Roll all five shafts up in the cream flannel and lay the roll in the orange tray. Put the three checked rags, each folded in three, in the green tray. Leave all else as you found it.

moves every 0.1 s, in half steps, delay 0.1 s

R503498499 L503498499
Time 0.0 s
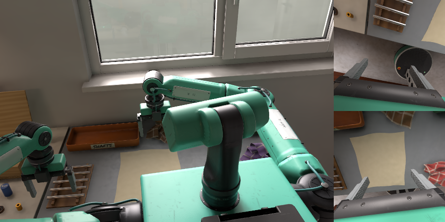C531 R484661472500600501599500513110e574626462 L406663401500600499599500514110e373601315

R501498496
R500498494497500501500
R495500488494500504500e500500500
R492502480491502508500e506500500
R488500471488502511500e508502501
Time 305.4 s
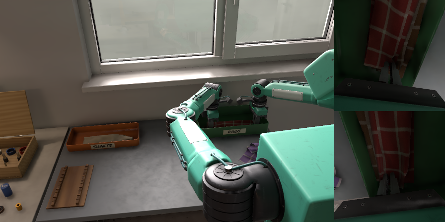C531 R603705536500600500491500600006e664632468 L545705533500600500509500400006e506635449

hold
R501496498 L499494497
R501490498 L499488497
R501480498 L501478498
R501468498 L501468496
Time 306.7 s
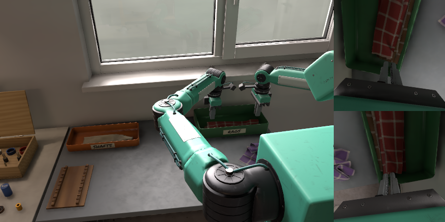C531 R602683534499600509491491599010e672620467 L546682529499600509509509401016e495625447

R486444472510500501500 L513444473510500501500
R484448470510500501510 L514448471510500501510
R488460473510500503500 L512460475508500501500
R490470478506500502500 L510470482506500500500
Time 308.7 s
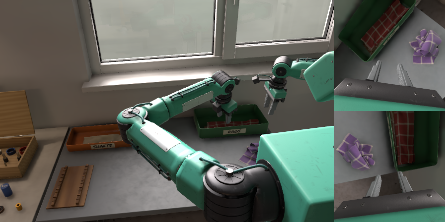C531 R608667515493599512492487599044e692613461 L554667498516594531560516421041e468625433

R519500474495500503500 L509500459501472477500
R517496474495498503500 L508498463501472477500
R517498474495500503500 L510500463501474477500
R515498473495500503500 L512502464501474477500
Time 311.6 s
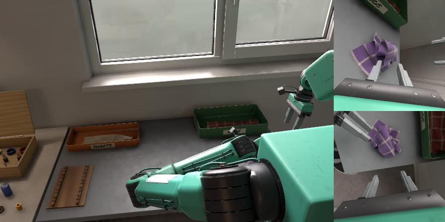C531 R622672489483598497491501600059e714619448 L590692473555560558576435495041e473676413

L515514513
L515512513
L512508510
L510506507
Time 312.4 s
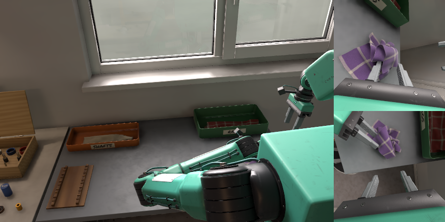C531 R622672489483598497491501600059e714619448 L595696478555560558576435495041e479678416

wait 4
L498498499
hold
hold
hold
L503498499
L506500500500500500495
L508502501
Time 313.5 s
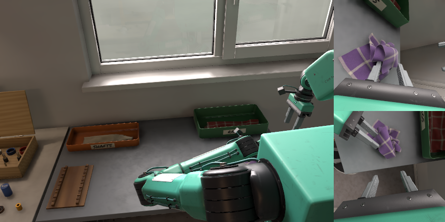C531 R622672489483598497491501600059e714619448 L595696478555560559576435495041e479678416

L506502500500500500490
L501502498
L494504498500500500490
L492504499
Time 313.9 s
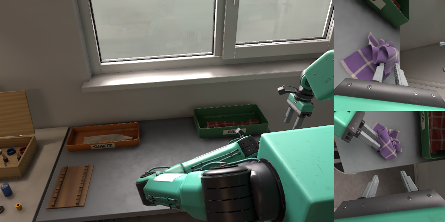C531 R623672489483598497491501600059e714619448 L597697479555560558576435495026e480679416

L492504499500500500492
L492504498
L492504498
hold
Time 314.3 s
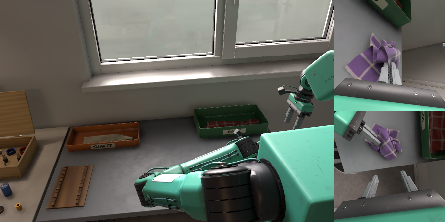C531 R622672489483598497491501600059e714619448 L595698479555560558576435495006e479679415

hold
L498500499500500500495
hold
hold
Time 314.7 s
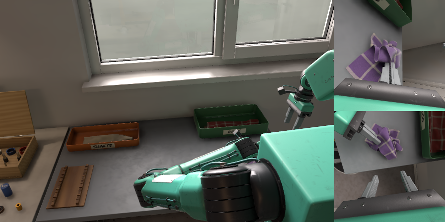C531 R622672489483598497491501600059e714619448 L594699479555560558576435495002e478679415

hold
L499498497
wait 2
L499490497501502504500
L497478497501506509500
L497464497500510515500e495454536
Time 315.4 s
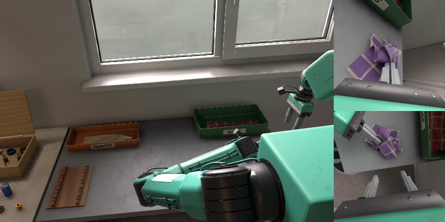C531 R622672489483598497491501600059e714619448 L594698479554561558578437494002e478678416

L495458496498512518500e496442545
L495454496500514521500
L495454496500516521500
L495452496498516520500
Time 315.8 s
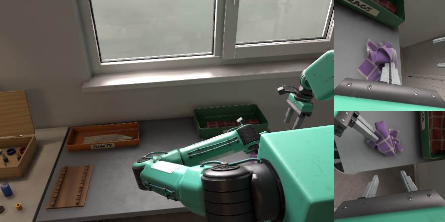C531 R622672489483598497491501600059e714619448 L593689478550568553585449486002e478667424

L495454496498514520500
L497462497497512516500
L499472497499510510500
L497484497
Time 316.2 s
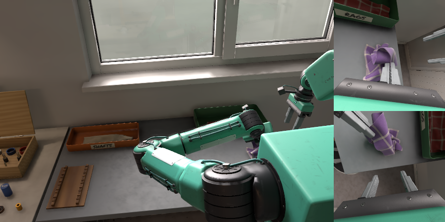C531 R622672489483598497491501600059e714619448 L592681478546575547589460478002e479656431

L497494497499500502500
hold
hold
hold
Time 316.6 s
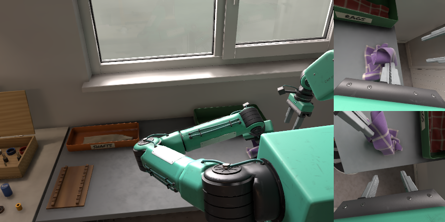C531 R622672489483598497491501600059e714619448 L592680478545576546589461477002e479654432

L500512500502496494500
L502528501502490486500
L502544501503482478500e491556463
L502550501502480473500e491564455
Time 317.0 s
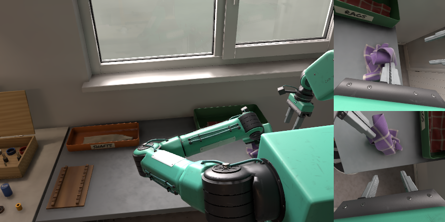C531 R623672489483598497491501600059e714619448 L593684478548573549587455482002e478658430

L503548499502482473500e494566452
L503540499503484476500e497558455
L503532499502488482500
L505522497500492487510
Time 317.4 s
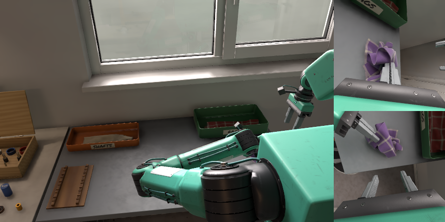C531 R622672489483598497491501600059e714619448 L593694479553563557579440492002e477672420

L505510497501494492504
L505502497501498496507
L505496497
L505494497500500500508
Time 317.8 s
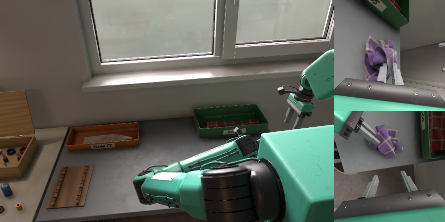C531 R622672489483598497491501600059e714619448 L595696479555560558576436494012e478676417

L505490497
L505490497
hold
hold
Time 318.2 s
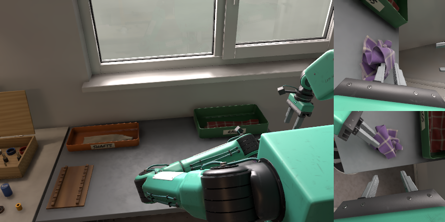C531 R622672489483598497491501600059e714619448 L596695478555560558576436495020e479676418

hold
L499494497
L499492496500500500497
L499492496
L501494496500500500493
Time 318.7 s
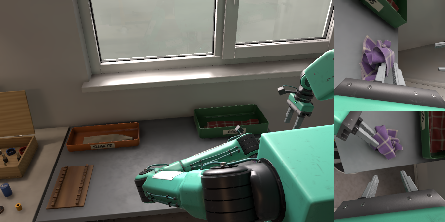C531 R622672489483598497491501600059e714619448 L596694478555560558576436495017e479676418

L499498497
L497502497501500498490
L494502498
L492502498500500500500
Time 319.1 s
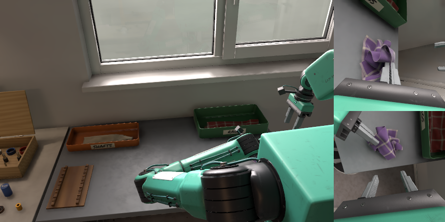C531 R622672489483598497491501600059e714619448 L596694478555560558576435495002e479676418

hold
hold
hold
L498492499501502504500
L496482499501506511500
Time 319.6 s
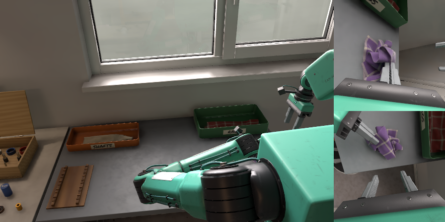C531 R622672489483598497491501600059e714619448 L595694478555560558576435495002e478676417

L494472498500510515500
L494468498498512518500
L494464498500514521500e497442541
L494464498500514521500
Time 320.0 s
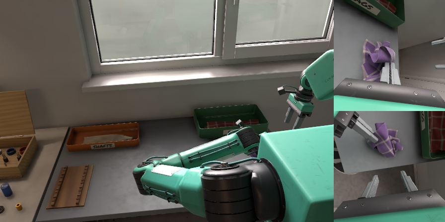C531 R622672489483598497491501600059e714619448 L594690478552566555582444489002e478669423

L492464498498514520500
L492464498498514518500
L495470496499512516500
L497478497498510512500
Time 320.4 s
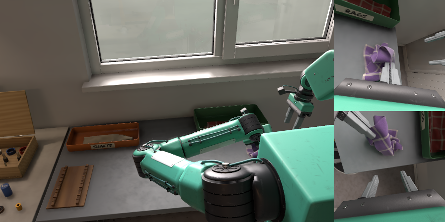C531 R622672489483598497491501600059e714619448 L593682478547573549588457481002e478658430

hold
hold
hold
hold
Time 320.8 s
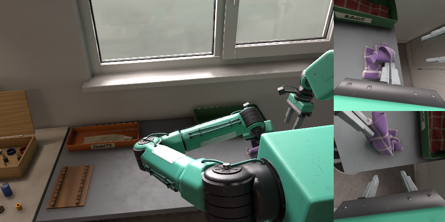C531 R622672489483598497491501600059e714619448 L592680478545576546589461477002e479654432

hold
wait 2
R499498497499500502500 L496488499501504504500
R499496497501500504500 L494478500499510510500
R501496498500500506500 L494468500496516518500
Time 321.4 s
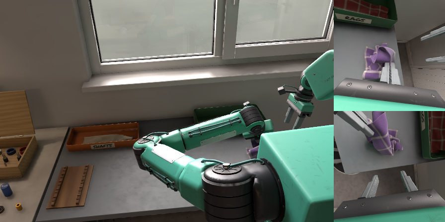C531 R622672489482598497491501600059e714619447 L592678478545577546589463475002e479653433

R499498497499500508500 L491460501497520522500
R498500499498500512500 L487456500497520524500
R497498497498500512500 L485452500495520522500e508438521
R497496497498500512500 L485452501495522522500e508438519
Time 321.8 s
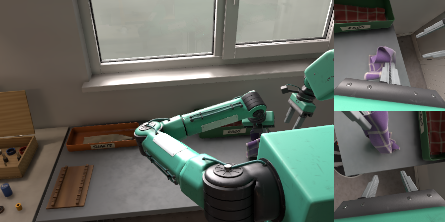C531 R622672490475597496491502600059e716620445 L590670479537585538590477463002e480642438

R497498497498500512500 L483450501495522522500
R496500499498500514500 L481450500495522522500
R494498498498500514500 L481448500495524522500
R494496498500500515500 L481446500496524520500
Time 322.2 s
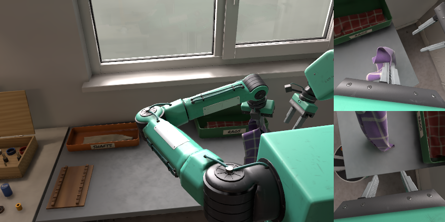C531 R622672489465594495491502600059e719622443 L586660480529591529585490448002e482629441

R495498496499500516500 L479446500496524520500
R495498496497500516500e509506490 L477446501494522519500
R492496498497500516500 L475444500494522519500
R489498496498500518500 L473442500494524519500
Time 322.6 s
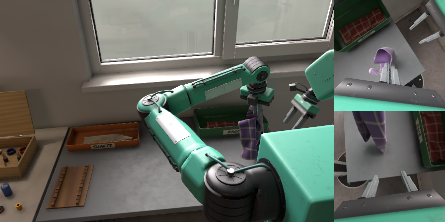C531 R621672489455589493491503600059e722624440 L582648481519596521575499434002e485619443

R489498496498500518500 L470442501494524519500
R487498496498500520500 L468440500495524517500
R485498495496500520500 L466438500495524517500e509448499
R485498495498500520500 L465436499494524519500e505426491
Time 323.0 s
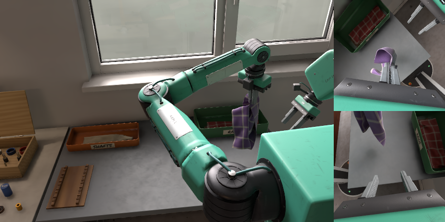C531 R619672489442581492490503599059e724627437 L575635481509599514562505421002e487609444

R485498495498500520500 L465436499493522517500e503412484
R487496496496500518500 L471448499494518513500e502422482
R488496498498500514500 L477462499497512510500e503440484
L485478500498506506500e502470492
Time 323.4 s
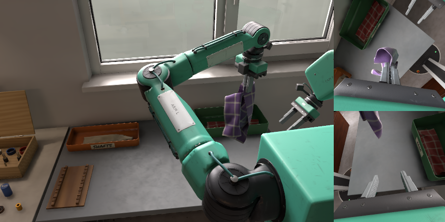C531 R616672489432572490489504599059e725631436 L569624482500600509548508413002e487592440

Le503492499
hold
hold
hold
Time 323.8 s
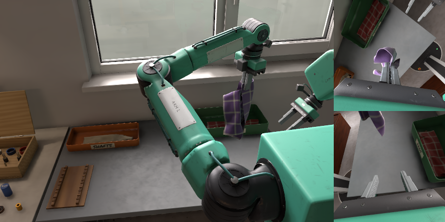C531 R615672489430571490489504599059e725632435 L568622482498600508547508412002e487588439

hold
R497498497
R495498496 L499500496
hold
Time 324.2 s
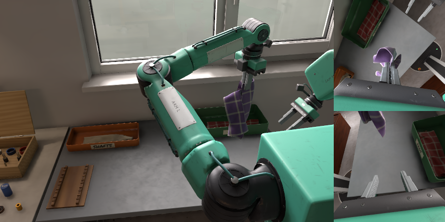C531 R615672489430571490489504599059e725632435 L568622482498600508547508412002e487588439

hold
hold
hold
hold
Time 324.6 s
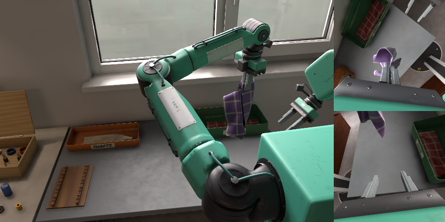C531 R615672488430571490489504599059e725632435 L568622482498600508547508412002e487588439

hold
hold
hold
hold
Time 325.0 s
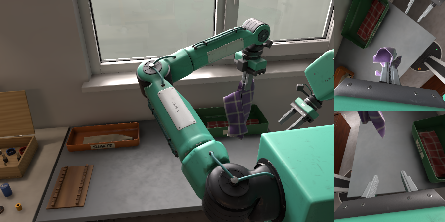C531 R615672488430571490489504599059e725632435 L568622482498600508547508412002e487588439

hold
hold
hold
hold
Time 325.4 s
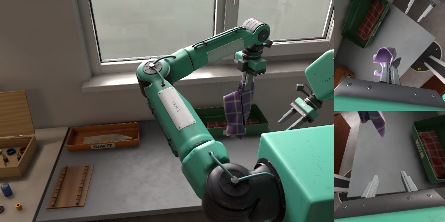C531 R615672488430571490489504599059e725632435 L568622482498600508547508412002e487588439

hold
hold
hold
hold
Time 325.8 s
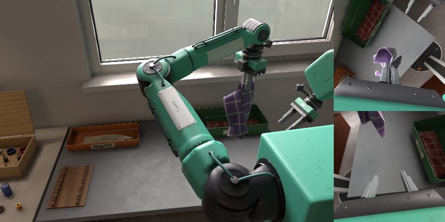C531 R615672488430571490489504599059e725632435 L568622482498600508547508412002e487588439

hold
hold
hold
hold
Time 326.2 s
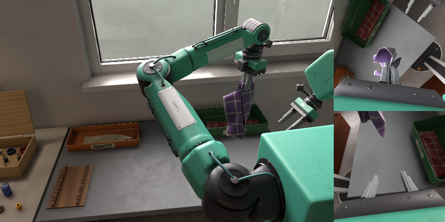C531 R615672488430571490489504599059e725632435 L568622482498600508547508412002e487588439

hold
hold
hold
hold
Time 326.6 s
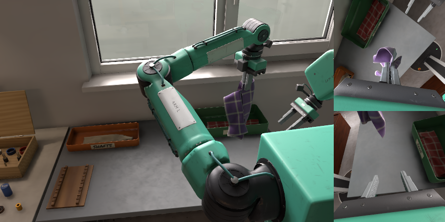C531 R615672488430571490489504599059e725632435 L568622482498600508547508412002e487588439

hold
hold
hold
hold
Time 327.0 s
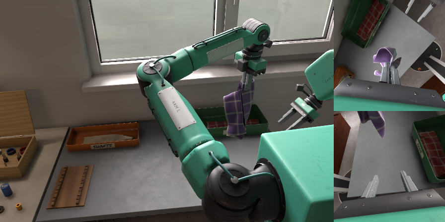C531 R615672488430571490489504599059e725632435 L568622482498600508547508412002e487588439

hold
hold
hold
hold
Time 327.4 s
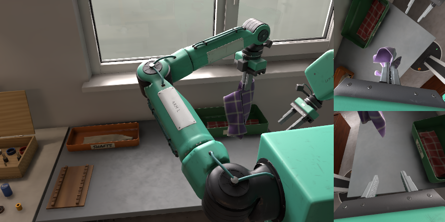C531 R615672488430571490489504599059e725632435 L568622482498600508547508412002e487588439

hold
hold
hold
hold
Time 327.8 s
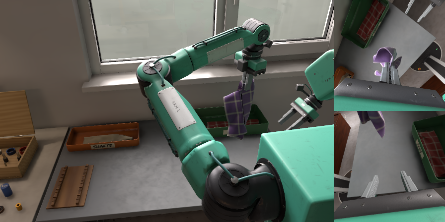C531 R615672488430571490489504599059e725632435 L568622482498600508547508412002e487588439

hold
hold
hold
R491498495503504505500 L497494497501498498500
R482496492505508512500 L497492497501494498500
